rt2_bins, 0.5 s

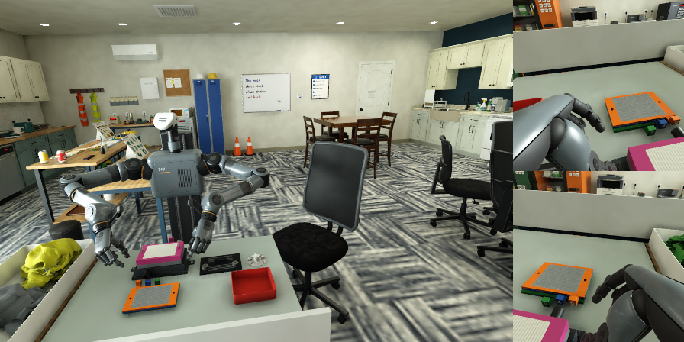R 621 -157 891, 3 53 -84, 99 -15 -6, 27, tips 17 16 124, 26 76 125, 6 44 75, -13 40 67. L 620 102 892, 4 -52 -85, -99 -14 4, 27, tips 17 -16 124, 26 -76 125, 6 -44 75, -13 -40 67. Base. Camera 1587 236 1491, -95 14 -28, 15 99 -4

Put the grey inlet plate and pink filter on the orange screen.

0 85 138 113 128 128 128 180 128 128 128 128 128 128 128 128 128 128 128 128 86 119 112 128 128 127 183 128 128 128 128 128 128 128 128 128 128 128 128 128 128 128
